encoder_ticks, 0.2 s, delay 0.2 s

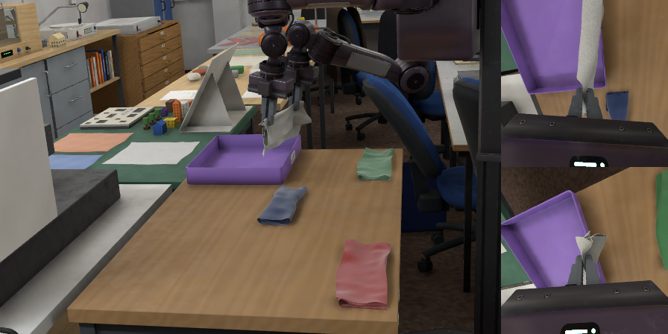R joints 18 11 -38 109 36 -113 96, 473 -88 169, 16 -1 -99, -99 5 -16, 5. L joints 92 30 -103 103 -74 -10 69, 481 90 170, 16 -2 -99, -98 5 -17, 7. Torso joints 829. Base. Camera -272 1842 618, 40 -87 -29, -91 -40 -7
2250,2173,1619,3286,2462,761,3136,5,3095,2387,871,3215,1211,1935,2831,7,829,0,0,2048

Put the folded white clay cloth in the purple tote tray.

2267,2117,1722,3201,2417,790,2965,0,3112,2302,838,3150,1216,1968,2962,6,826,0,0,2048
